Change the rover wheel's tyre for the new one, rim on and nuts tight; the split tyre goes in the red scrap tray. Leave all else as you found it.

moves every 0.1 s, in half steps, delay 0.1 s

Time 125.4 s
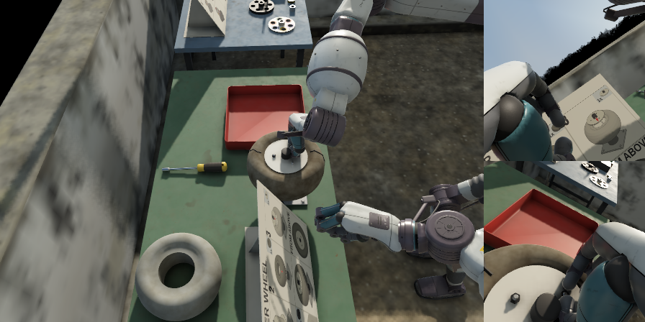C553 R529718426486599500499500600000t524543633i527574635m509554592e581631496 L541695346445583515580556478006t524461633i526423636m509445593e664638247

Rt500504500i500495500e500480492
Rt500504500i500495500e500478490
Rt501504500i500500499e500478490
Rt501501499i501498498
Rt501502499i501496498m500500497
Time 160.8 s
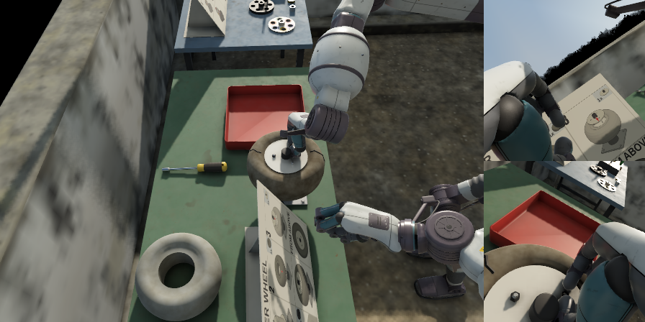C553 R529717426486599499497501600001t524543633i527574636m509554591e582628496 L541696346446583515580556478006t524461633i526423636m509445593e664638247

hold
hold
hold
Rt500502500i500497500m499500502
R500500498t501504500i501495500
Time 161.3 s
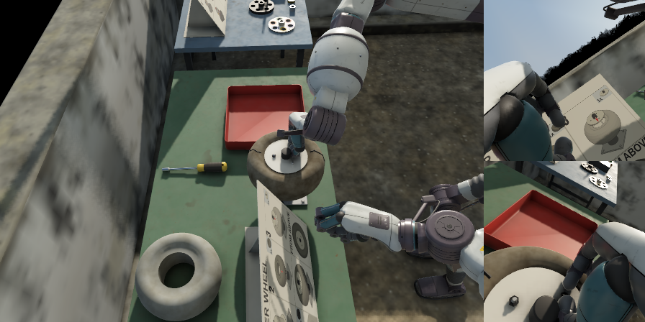C553 R529717426486599500499500600001t524543633i527574636m509554591e582628495 L541696346445583515580556478006t524461633i526423636m509445593e664638247

Ri501495500
Rt501504500i501495500
Rt500501499i500498498
R498502500500498500500t500502498i500497497m500500498
Rt501504498i501496498m501500497
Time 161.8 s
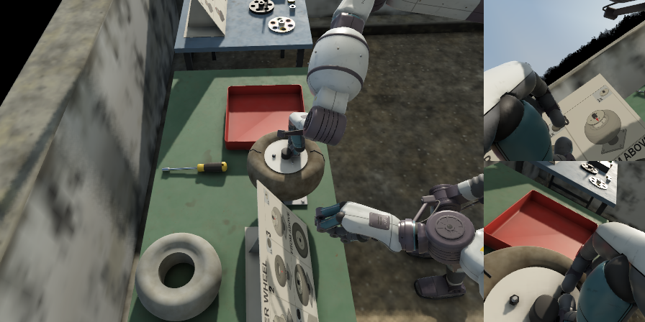C553 R529717426486599500499500600000t524545633i527570636m508554592e581628495 L541695346445583515580556478006t524461633i526423636m509445593e664638247

Ri501496499m501500496
Rm500500496
R498502500500492500500m500500497
R498502502500456500500
R496502506500420500500e522464564
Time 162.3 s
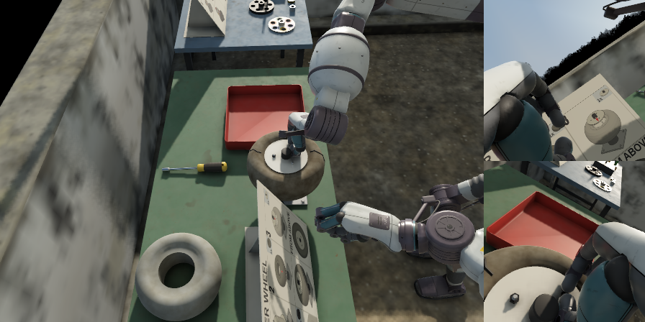C553 R529717426486599499492500600000t524546633i528570636m509554587e582627496 L541696346445583515580556478006t524461633i526423636m509445593e664638247

R496502508498400500500m500500499
R494502506498394500500t501505498i500496498e538468595
R494502506498394500500
R494502504498394500500t502506498i501495498m500500498e550484603
R494502504496396500500
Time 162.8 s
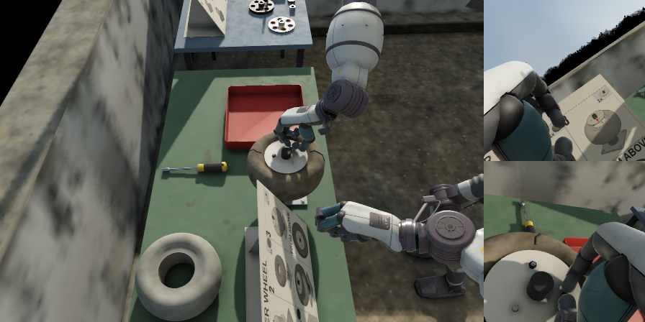C553 R528717427493599489414500552000t524545633i527570635m509554586e590619517 L541695346445582515580557478006t524461633i526423636m509445593e664638247

R494502502496398500500t502507497i501494497m500501498e550492585
R494502502496406500500
R496502500496416500500t501508496i501493496m500501498e527474531
R496502498496430500500e514450502
R496500500496462500500t502509495i502492496m500500497
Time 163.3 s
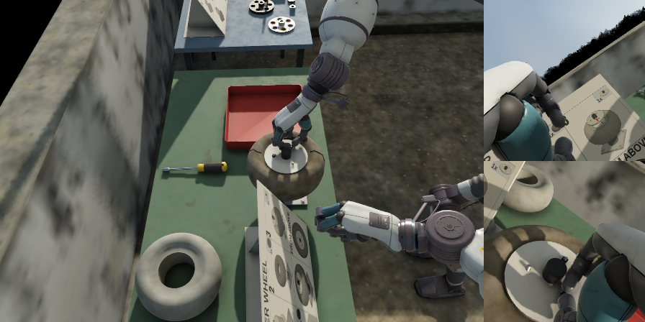C553 R527717427504599488404501474000t524545633i527570635m509555583e600614534 L541695346445583515580557478006t524461633i526423636m509445593e664638246

R498498500e504504508
R500496500m500500497e504516514
R500494498498498500500t501510495i501491496e502516510
R500494498
R500496498
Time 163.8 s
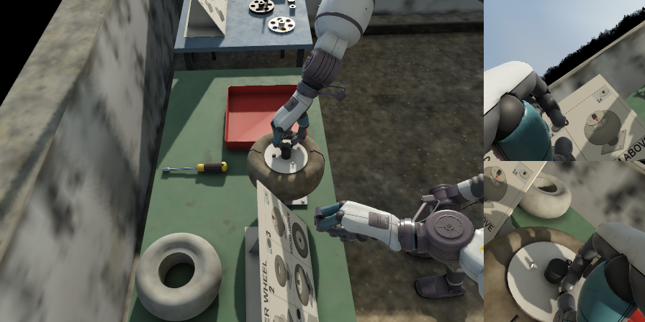C553 R527716427506599487410500457000t525546633i527569636m509555579e602613535 L541695346445583515580556478006t524461633i526423636m509445593e664638247

R500494498
R500494498
R500492500
R502492500
Rt501508496i502492496m500501499
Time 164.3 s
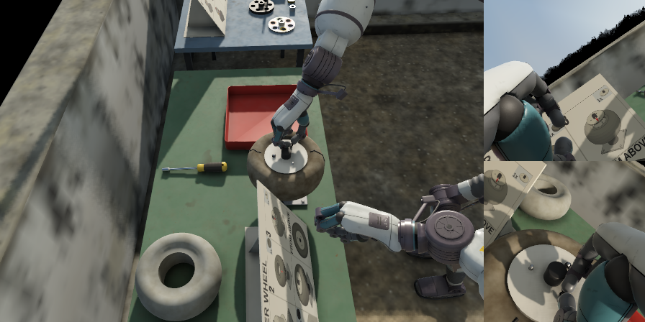C553 R527714427506599487410500457000t524546633i527569636m509555579e602612535 L541696346445583515580556478006t524461633i526423636m509445593e664638246

Rt500505497i501495497
Rt500505498i501496498
hold
hold
hold
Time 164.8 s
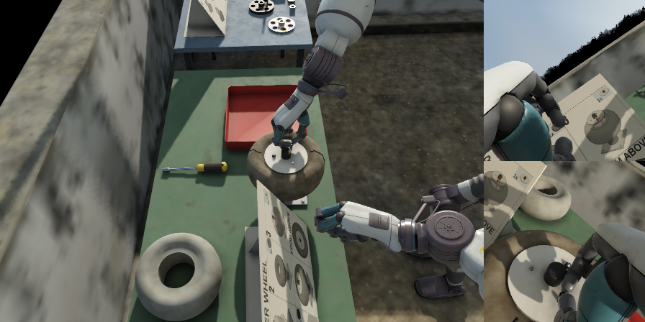C553 R527714427506599487410500457000t524546633i527569636m509556578e602612535 L541696346445583515580556478006t524461633i526423636m509445593e664638247

hold
hold
R502482502500502500500
R506462504500506500500t501504498m500499501
R522452511500522500500i500497498m500499502e520472516
R541458521502538500500t500503498e525474521 L500500502
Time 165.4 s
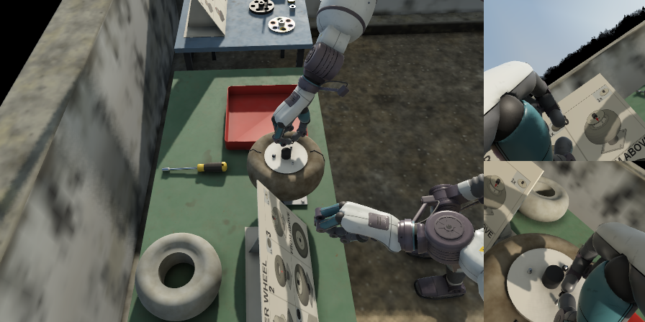C553 R527711427506599487409500458000t524546633i527570636m509556578e604610536 L541696346446583515580556478006t524461633i526423636m509445593e664638247

R557474529502554498500m500500502e523486523 L494498516498500494500
R565490532502566498500e512496514 L485500534496502488500
R565504536502570500500t501504498i501496498e502500502 L473502555496504484500
R565518536502570500500t501505498m500500499e492504492 L466502571493504478500
R563548533502568500500i501495498e473518473 L458500587491504472500
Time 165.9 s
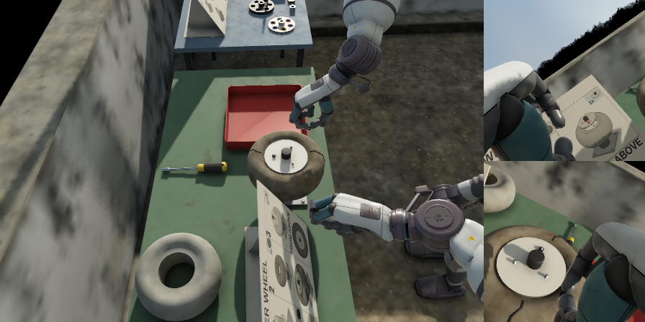C553 R542704435499599485400500510000t524546633i527570636m509556581e608607541 L538696353452587514583550476006t524461633i526423636m509445593e654635250

R555580529504564498500m500500498e457542461 L454500599489506470500
R537606521504548498500e451560453 L451500607489508468500
R522622511504532498500e453572455 L449502607489510466500e374428605
R510624506502520500500e459576459 L451502607489518468500e391436607
R504616500502514500500 L454504605491526472500e405440610
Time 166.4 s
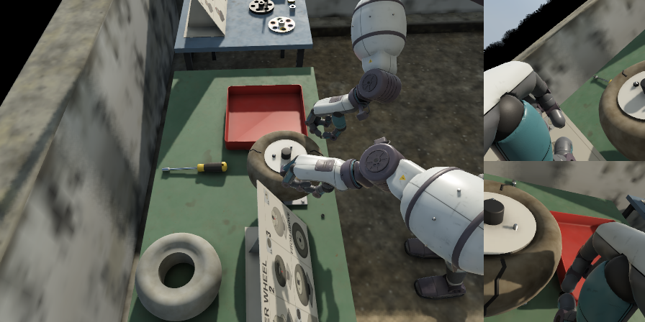C553 R554726441492599488418501557000t524546633i527569636m509556579e599620533 L527697379479597507592522466006t524461633i526423636m509445593e620616271

R502592500502508500500e484590486 L460502593495534478500e426450598
R502572500500506500500e498592506 L464504577500540482500
R502562502500506500500e504586508 L468504569502542486500e449518559
R502552500500504502500t500504498i500497498e504572504 L473506559504544488500e455568529
R502546500500504502500t500503498m500500501e502552498 L477510549506546490500e458590521
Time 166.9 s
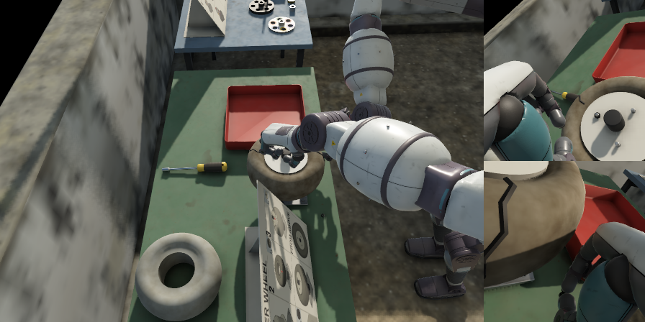C553 R555750442492599489423501564000t524546633i527569636m509555579e595642530 L517698404501600504578502437006t524461633i526423636m509445593e600607296

R498534498i500498499m500500503e500522500 L477512545508546492500e463586529
R500526500500502500500m500499504e498518492 L479516545506542492500
R502516502m500499504 L485530536504534494500
Rt500502499 L491542524504524496500
L494540510502512498500
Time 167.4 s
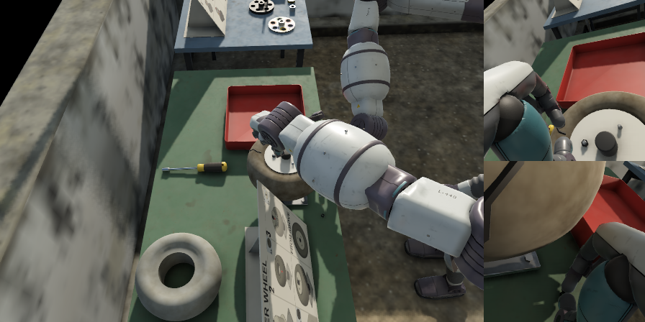C553 R555759442491599490425500566000t524546633i527570636m509555583e595651529 L512703417512599505547499412006t524461633i526423636m509445593e589629306

R500498498 L498532500
L500516500
L500506500
hold
hold
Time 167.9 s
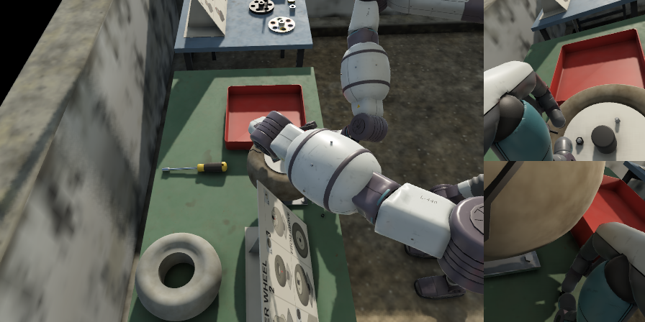C553 R555759442491599490424500566000t524546633i527570636m509554584e595651529 L511709418513599506543500409006t524461633i526423636m509445593e588635309

hold
R500502500
R500504500
R500504500
R500504500
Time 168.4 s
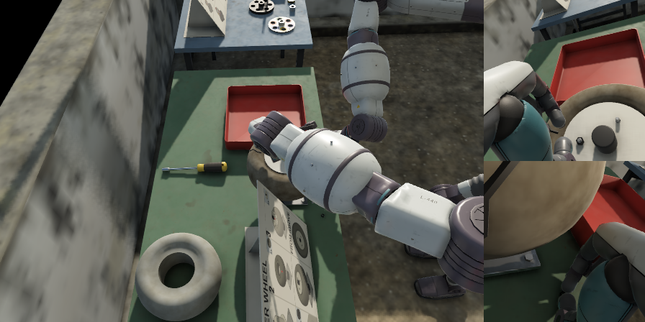C553 R555759442491599490424500566000t524546633i527570636m509554584e595651529 L511709418513599506543500410006t524461633i526423636m509445593e588635308

R500504500
R500504500
R500506500
R500500500i501497498m500500501
Rt501503499m500501500
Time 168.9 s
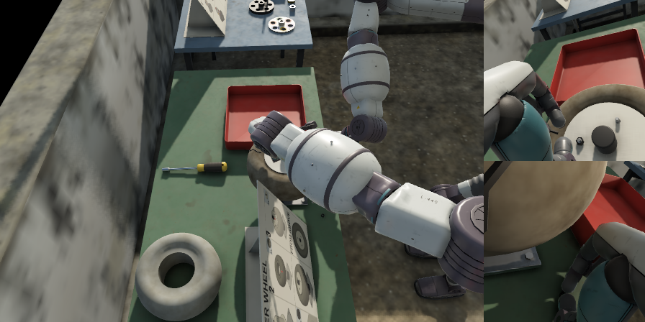C553 R555760442491599490424500566000t524545633i527569636m509554584e595652529 L511709418513599506543500410006t524461633i526423636m509445593e588635309

Rm500500499
hold
Rm500500499
hold
Rt500503499 Lt500499500i500501500
